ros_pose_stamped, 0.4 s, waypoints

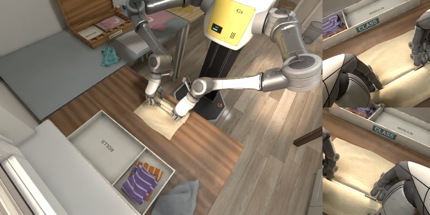R 637 -63 28, -25 24 -94, 97 0 -26, 33, tips 14 26 134, 25 74 135, 6 74 135, -11 73 131. L 631 59 28, -24 -24 -94, -97 1 24, 30, tips 15 -29 134, 25 -73 135, 7 -77 135, -11 -77 131. Base. Camera 1082 261 774, -46 -31 -83, -63 77 6
right_pose: {position: {x: 0.6375, y: -0.0630, z: 0.0283}, orientation: {x: -0.708, y: -0.683, z: 0.005, w: 0.177}}
right_gripper: {position: 0.0326}
right_thumb: {thumb_x: 0.0144, thumb_y: 0.0255, thumb_z: 0.1343}
right_index: {index_x: 0.0248, index_y: 0.0744, index_z: 0.1352}
right_middle: {middle_x: 0.0062, middle_y: 0.0742, middle_z: 0.1352}
right_ring: {ring_x: -0.0114, ring_y: 0.0734, ring_z: 0.1314}
left_pose: {position: {x: 0.6306, y: 0.0591, z: 0.0284}, orientation: {x: 0.705, y: -0.688, z: 0.000, w: 0.171}}
left_gripper: {position: 0.0298}
left_thumb: {thumb_x: 0.0150, thumb_y: -0.0288, thumb_z: 0.1338}
left_index: {index_x: 0.0248, index_y: -0.0731, index_z: 0.1351}
left_middle: {middle_x: 0.0065, middle_y: -0.0766, middle_z: 0.1350}
left_ring: {ring_x: -0.0111, ring_y: -0.0767, ring_z: 0.1314}
base: {forward: 0.0000, left: 0.0000, turn_left: 0.000}

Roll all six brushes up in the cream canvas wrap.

right_pose: {position: {x: 0.6427, y: -0.0628, z: 0.0281}, orientation: {x: -0.708, y: -0.679, z: 0.022, w: 0.195}}
right_gripper: {position: 0.0144}
right_thumb: {thumb_x: 0.0144, thumb_y: 0.0273, thumb_z: 0.1347}
right_index: {index_x: 0.0248, index_y: 0.0668, index_z: 0.1353}
right_middle: {middle_x: 0.0063, middle_y: 0.0728, middle_z: 0.1356}
right_ring: {ring_x: -0.0114, ring_y: 0.0744, ring_z: 0.1314}
left_pose: {position: {x: 0.6362, y: 0.0589, z: 0.0277}, orientation: {x: 0.705, y: -0.684, z: -0.018, w: 0.188}}
left_gripper: {position: 0.0119}
left_thumb: {thumb_x: 0.0150, thumb_y: -0.0348, thumb_z: 0.1328}
left_index: {index_x: 0.0248, index_y: -0.0701, index_z: 0.1351}
left_middle: {middle_x: 0.0065, middle_y: -0.0743, middle_z: 0.1346}
left_ring: {ring_x: -0.0111, ring_y: -0.0752, ring_z: 0.1313}
base: {forward: 0.0001, left: 0.0001, turn_left: 0.000}
